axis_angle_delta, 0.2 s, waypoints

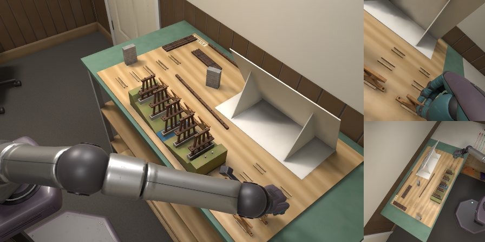R 601 -451 56, 0 0 -100, 100 0 0, 2, tips 15 39 125, 22 56 125, 4 55 124, -10 40 66, -21 39 59. Base. Camera 193 -633 861, 39 55 -74, 82 -58 0

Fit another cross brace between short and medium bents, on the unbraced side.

position: 0.0 0.0 0.0; gripper: 0.0; thumb: -0.1 0.7 -0.2; index: -0.1 -0.6 -0.2; middle: 0.0 -0.5 -0.3; ring: 0.0 0.0 0.0; little: 0.0 0.0 0.0
base: 0.0 0.0 0.0
